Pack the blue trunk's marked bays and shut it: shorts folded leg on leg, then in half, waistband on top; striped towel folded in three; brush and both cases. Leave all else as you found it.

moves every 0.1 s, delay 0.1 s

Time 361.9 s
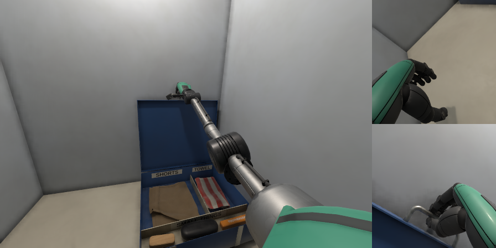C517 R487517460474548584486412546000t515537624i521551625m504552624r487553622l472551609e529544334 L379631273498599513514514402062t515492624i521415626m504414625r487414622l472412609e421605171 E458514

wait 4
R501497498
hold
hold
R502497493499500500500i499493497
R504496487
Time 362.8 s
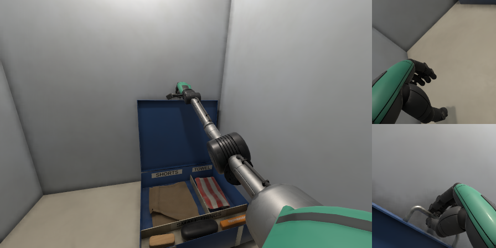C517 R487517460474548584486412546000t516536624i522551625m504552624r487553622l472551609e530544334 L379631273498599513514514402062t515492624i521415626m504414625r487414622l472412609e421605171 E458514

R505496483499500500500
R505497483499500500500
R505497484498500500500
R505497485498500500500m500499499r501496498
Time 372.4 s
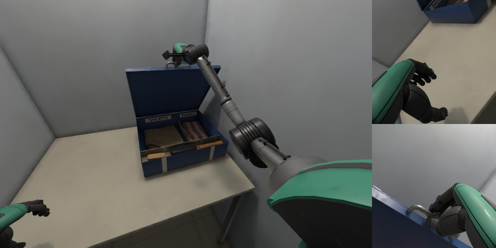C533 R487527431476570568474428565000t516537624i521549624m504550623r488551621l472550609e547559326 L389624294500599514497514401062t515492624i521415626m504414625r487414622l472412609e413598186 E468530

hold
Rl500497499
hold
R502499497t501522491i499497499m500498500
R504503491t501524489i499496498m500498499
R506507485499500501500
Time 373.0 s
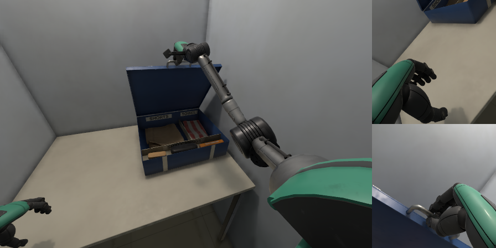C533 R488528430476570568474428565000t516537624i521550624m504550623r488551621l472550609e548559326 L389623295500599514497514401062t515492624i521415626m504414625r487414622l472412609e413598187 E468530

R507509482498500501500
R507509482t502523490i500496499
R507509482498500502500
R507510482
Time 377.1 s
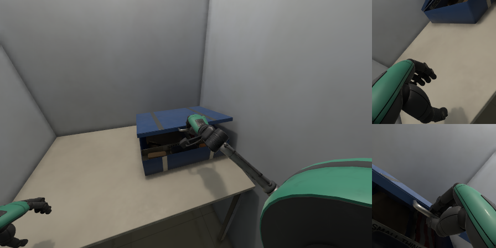C533 R506594382480578560472437572000t515537624i520549625m504549623r487550621l472550609e584595282 L389623295500599514496514401062t515492624i521415626m504414625r487414622l472412609e412598187 E468530

R503522494498500502500
R502521494
R502520495498500501500
R502519496m500499499
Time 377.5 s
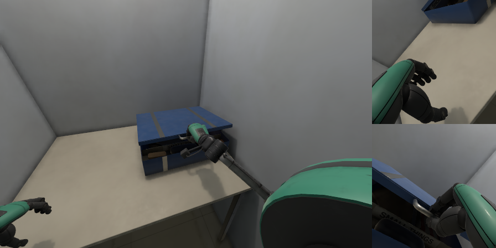C533 R507604380479578559472438573000t515537624i520549624m504549623r487550621l472550609e584597276 L389624295500599514497514401062t515492624i521415626m504414625r487414622l472412609e412598187 E468530

R502518496498500502500
R501518497r500499500
R501516498498500501500
R501515498t503524490i499490495m500500501r500500501l502497499
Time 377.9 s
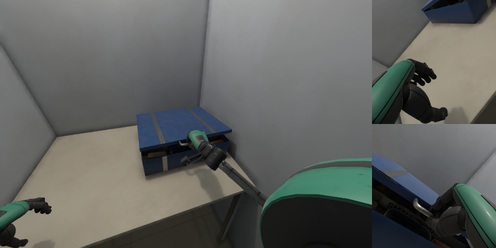C533 R507612378480579558471439574000t515537624i520549624m504549622r487550621l472550609e582600272 L389624295500599514497514401062t515492624i521415626m504414625r487414622l472412609e412598187 E468530

R501515498498500502500i500491496l501497499
R501515498t502524490i500493496m501499499r501497499
R501512499498500502500r501496498
R500509499i499494497l500498499
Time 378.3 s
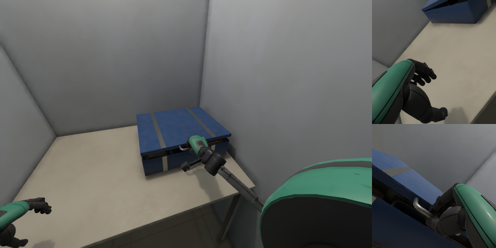C533 R507619378480580557471440574000t516536624i520547623m505548622r488549621l473549609e581601269 L389624295500599514496514401062t515492624i521415626m504414625r487414622l472412609e412598187 E468530

R500507499m500500501r500499500
R500508499i500492497m500501501
R501508499i500493497m500499500
R500506499r500498499
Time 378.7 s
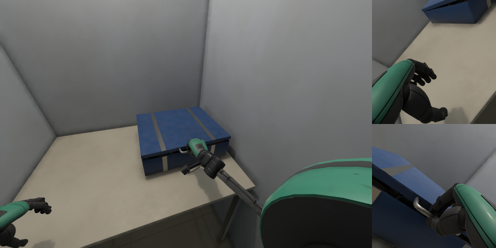C533 R507623377480580556471440575000t515536624i521547624m505549623r488549622l472549608e579602268 L389623295500599514496514401062t515492624i521415626m504414625r487414622l472412609e412598187 E468530

R500505499
R500504499498500501500
R500502500
hold
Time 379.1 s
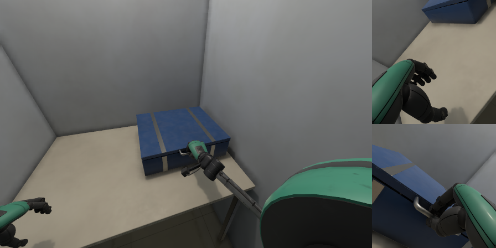C533 R507626377480581556471441575000t515536624i521547624m505548623r487548621l472549608e579603267 L389624295500599514496514401062t515492624i521415626m504414625r487414622l472412609e412598187 E468530

hold
R500499499
R501500499
R501501499l500498500
R500502499i499492497
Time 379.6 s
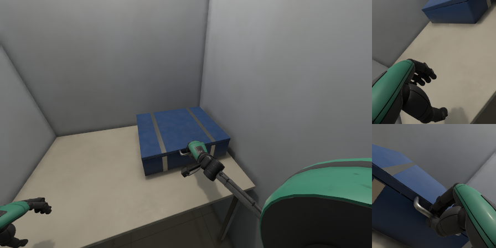C533 R507626377480581556471441575000t515536624i521547623m505548623r487548621l472549608e579603267 L389624295500599514496514401062t515492624i521415626m504414625r487414622l472412609e412598187 E468530

R500503499i499492496
R501503499l500497499
R501503499t502523490
Rt502524490i499490496m500498499l501495498
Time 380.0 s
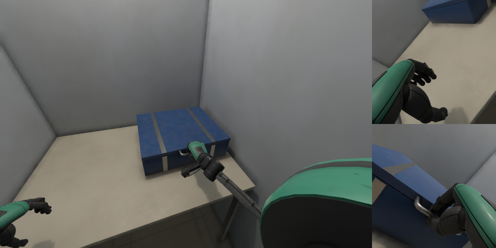C533 R507627377480581556471441575000t515538624i521547624m505548623r487548621l471551609e578603267 L389624295500599514497514401062t515492624i521415626m504414625r487414622l472412609e412598187 E468530

hold
hold
R501501499t501512496i500495498m500499500r500499500l501497499
R502500498t501500500i500500499m500501500r500501500l500501500
R502499498t500499500i500501500m500502500
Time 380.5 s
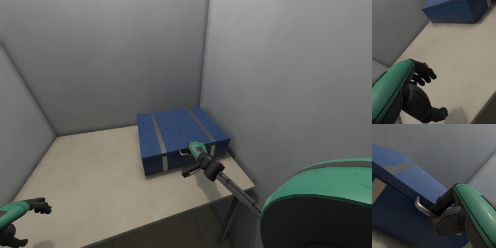C533 R507627377480581555470441575000t515538624i520548624m505547623r487548621l471552610e579603267 L389624295500599514497514401062t515492624i521415626m504414625r487414622l472412609e413598187 E468530

Rt500499500i500501500m500502500r500502500l499502500
R501499498500501501500t500498499i500502499m500503500r500502500l500501499
Rt500498499i500502499m500503500r500503500
Rt500492500i500513501m500509500r500512499l500510500
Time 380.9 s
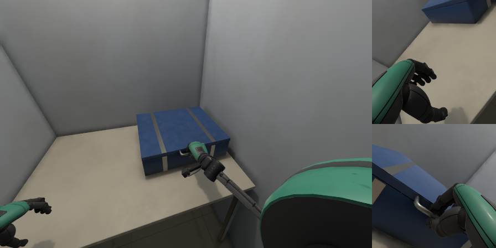C533 R508627377479581555472441576000t515536623i520551624m505550623r487551622l471555609e579603266 L389624295500599514496514401062t515492624i521415626m504414625r487414622l472412609e412598187 E468530

Rt500494501i500515501m500513502r500512500l502512500
Ri500510501r501510500l500509500
Rl500504500
Rm499502501r500502500l500501500
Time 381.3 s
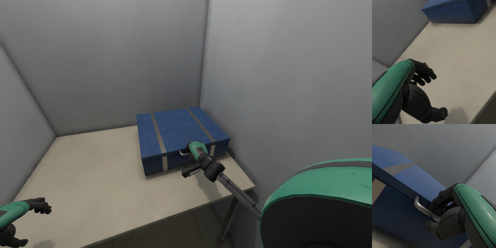C533 R508627377479581555472441576019t515529624i520564625m505563624r488564621l472566609e578603266 L389623295500599514496514401062t515492624i521415626m504414625r487414622l472412609e412598187 E468530

hold
hold
Ri501500500
Rm500502501
R500501502
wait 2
Rm500503501
hold
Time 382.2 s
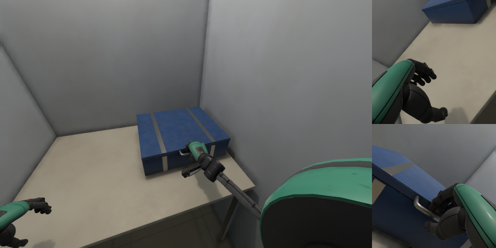C533 R508627377479580556472441575019t515529624i521564625m504563625r487565621l473567609e578603266 L389623295500599514497514401062t515492624i521415626m504414625r487414622l472412609e412598187 E468530

Rm500504501
R500498499m500504502
R501494496e508496501
R502491495m500503501
R503491493m500500499
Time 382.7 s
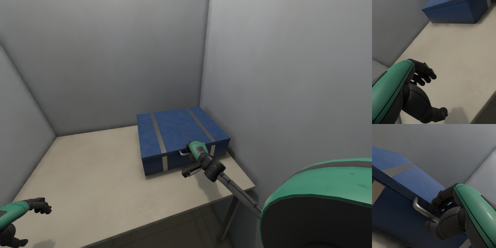C533 R508625376479581556472441576021t515529624i521564625m504566627r487565621l473567609e579602266 L389624295500599514497514401062t515492624i521415626m504414625r487414622l472412609e412598187 E468530

R503490493m500498499
R502490493
R502490494
R502490494
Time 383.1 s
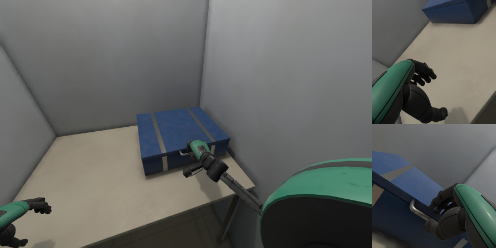C533 R509621373479581555472441576020t515529624i521564625m504565626r487565621l473567609e582601265 L389623295500599514496514401062t515492624i521415626m504414625r487414622l472412609e412598187 E468530

R502493495
hold
hold
hold
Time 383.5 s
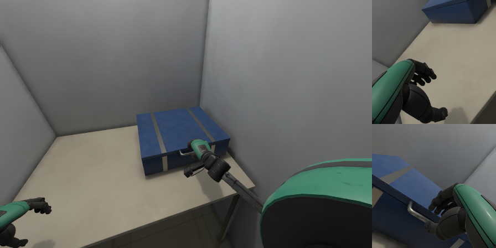C533 R510619371479581555472441576020t515529624i521564625m504565626r487565621l473567609e584600264 L389623295500599514496514401062t515492624i521415626m504414625r487414622l472412609e412598187 E468530

R501495493t500495500i500505500m500505500r500505500l500505500
R502489485t500490500i500510500m500510500r500510500l500510500
R503486481500499500500t500485500i500515500m500514500r500514500l500513500
R503487481t500483500i500516500m500516500r500516500l500516500
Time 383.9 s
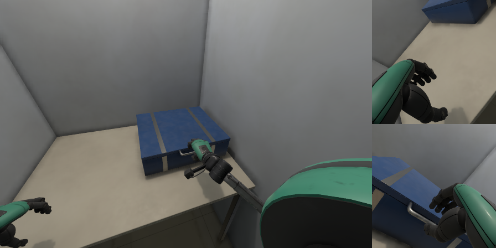C533 R510616367479581555472441576035t515522624i521572625m504572626r487573622l473575610e585600262 L389623295500599514496514401062t515492624i521415626m504414625r487414622l472412609e412598187 E468530

R503487482t500483500i500516500m500516500r500515500l500516498
R503487482r500511500
R502487482l500504499
R502487481500499500500
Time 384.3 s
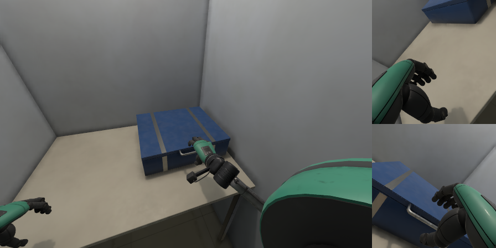C533 R511611360479581555471441575071t515504624i521590625m504590626r487590622l473592608e589598256 L389623295500599514496514401062t515492624i521415626m504414625r487414622l472412609e412598187 E468530

R503487482
R503488483
R501492489
hold
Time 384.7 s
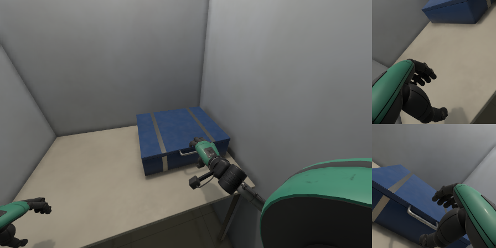C533 R512605353478581555471441575073t515503624i521590625m504590626r487591622l473593608e592595251 L389623295500599514496514401062t515492624i521415626m504414625r487414622l472412609e412598187 E468530

hold
hold
hold
hold
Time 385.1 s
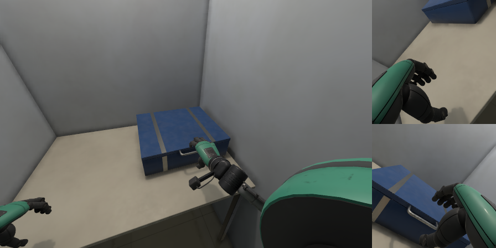C533 R512605352478581555471441575073t515503624i521590625m504590626r487591622l473593608e592595250 L389623295500599514496514401062t515492624i521415626m504414625r487414622l472412609e412598187 E468530

hold
hold
hold
hold
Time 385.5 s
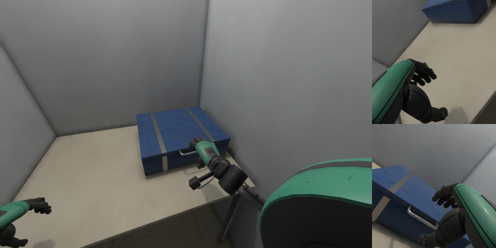C533 R512605352478581555471441575073t515503624i521590625m504590626r487591622l473593608e592595251 L389623295500599514496514401062t515492624i521415626m504414625r487414622l472412609e412598187 E468530

hold
hold
hold
hold
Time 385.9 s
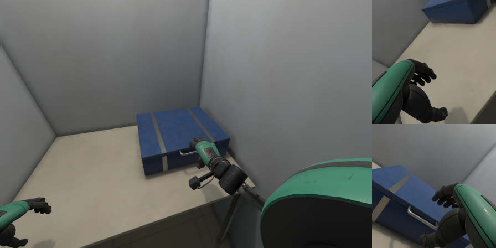C533 R512605352478581555471441575073t515503624i521590625m504590626r487591622l473593608e592595251 L389623295500599514496514401062t515492624i521415626m504414625r487414622l472412609e412598187 E468530

done
